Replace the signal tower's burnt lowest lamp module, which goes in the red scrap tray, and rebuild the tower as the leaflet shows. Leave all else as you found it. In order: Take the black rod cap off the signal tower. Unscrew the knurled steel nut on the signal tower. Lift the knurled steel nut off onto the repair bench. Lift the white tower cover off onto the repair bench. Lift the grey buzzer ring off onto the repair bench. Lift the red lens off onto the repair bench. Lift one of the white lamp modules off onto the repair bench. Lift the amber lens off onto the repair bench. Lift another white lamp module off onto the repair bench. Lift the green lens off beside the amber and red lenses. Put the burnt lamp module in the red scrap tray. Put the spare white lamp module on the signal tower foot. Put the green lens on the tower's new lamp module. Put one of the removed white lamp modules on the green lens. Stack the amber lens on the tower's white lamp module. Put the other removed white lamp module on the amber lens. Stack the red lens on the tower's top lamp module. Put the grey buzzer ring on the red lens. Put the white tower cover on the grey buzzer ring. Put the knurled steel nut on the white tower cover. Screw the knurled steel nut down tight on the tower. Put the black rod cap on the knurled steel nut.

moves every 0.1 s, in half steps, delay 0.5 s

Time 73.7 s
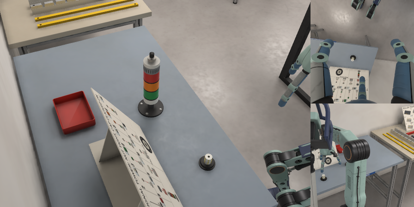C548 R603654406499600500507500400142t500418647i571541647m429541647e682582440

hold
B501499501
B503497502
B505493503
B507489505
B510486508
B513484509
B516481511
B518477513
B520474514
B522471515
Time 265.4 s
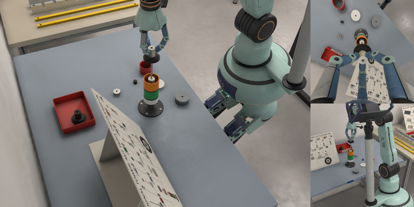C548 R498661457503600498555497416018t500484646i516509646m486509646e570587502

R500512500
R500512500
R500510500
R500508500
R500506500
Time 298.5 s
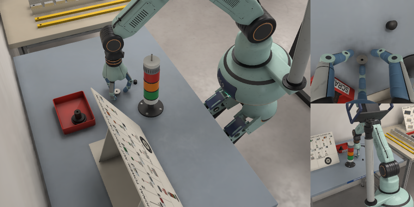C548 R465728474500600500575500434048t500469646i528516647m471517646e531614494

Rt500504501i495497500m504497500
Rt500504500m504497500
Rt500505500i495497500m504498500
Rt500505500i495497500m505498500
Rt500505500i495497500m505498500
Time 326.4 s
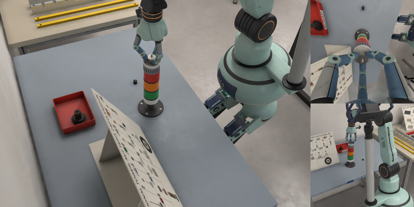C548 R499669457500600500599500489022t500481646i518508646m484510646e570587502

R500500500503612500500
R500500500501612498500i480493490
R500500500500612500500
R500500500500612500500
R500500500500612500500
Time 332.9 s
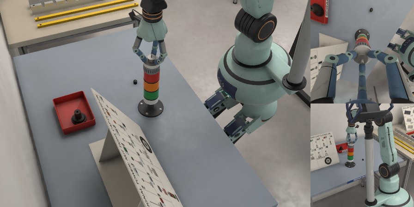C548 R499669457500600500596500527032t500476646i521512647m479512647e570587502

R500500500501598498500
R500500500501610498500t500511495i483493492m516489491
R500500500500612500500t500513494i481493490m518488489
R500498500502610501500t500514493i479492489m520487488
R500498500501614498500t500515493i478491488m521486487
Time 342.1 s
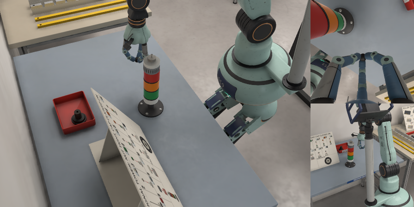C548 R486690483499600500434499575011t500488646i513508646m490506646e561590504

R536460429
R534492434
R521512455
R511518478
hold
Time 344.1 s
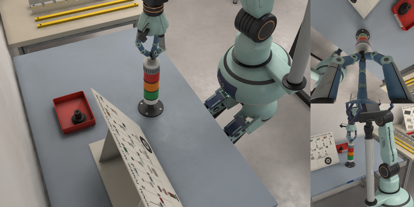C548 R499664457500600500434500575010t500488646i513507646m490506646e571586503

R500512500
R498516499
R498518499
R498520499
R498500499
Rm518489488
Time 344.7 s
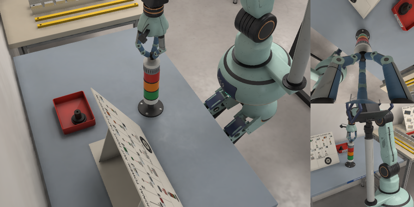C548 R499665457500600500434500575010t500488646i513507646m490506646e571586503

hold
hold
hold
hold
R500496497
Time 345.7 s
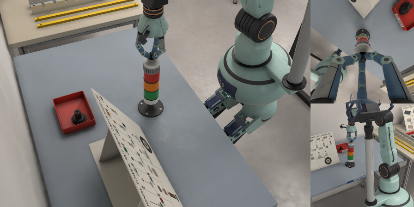C548 R499666457500600500434500575009t500489646i513507645m490505646e571586503

R500496497t500501500i499500500m501500500
Rt500498500i502501500m498501500
R500494500t500496500i504502500m497502500
R500482500t500488500i509505500m490505500
R499464502t500476500i521511500m478513499
R495444506i516509500m480512499
R487430518m487508500
R474434541i503502500
R460446560
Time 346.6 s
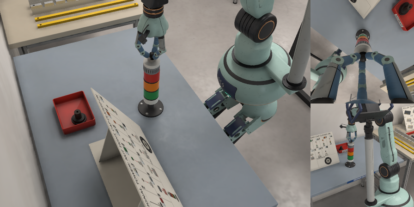C548 R499665457500600500434500575015t500486646i515509646m487507647e571586503

R455464567
R457476561
R470486545
R481492529
R491496514
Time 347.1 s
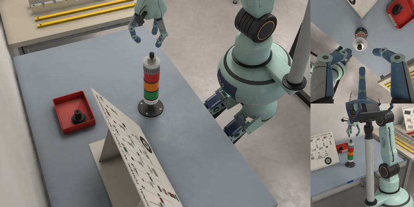C548 R497650461500600500434500575060t500462646i532519646m467519646e572586504

hold
hold
hold
hold
hold
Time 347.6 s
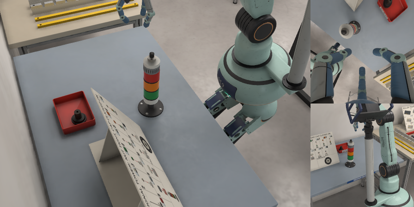C548 R487644475500600500434500575060t500462646i533519646m467519647e568587505

hold
hold
hold
hold
hold
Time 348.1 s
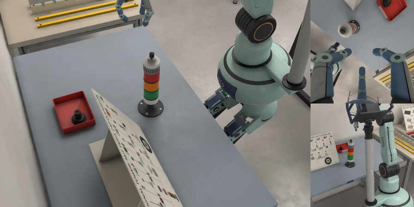C548 R487644476500600500434500575060t500462646i533519646m467519647e568587505

hold
hold
hold
hold
hold
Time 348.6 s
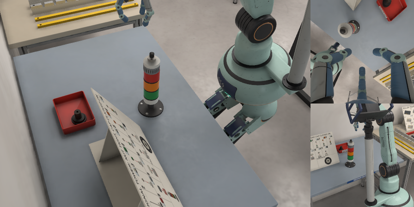C548 R487644476500600500434500575060t500462646i533519646m467519647e568587505

done
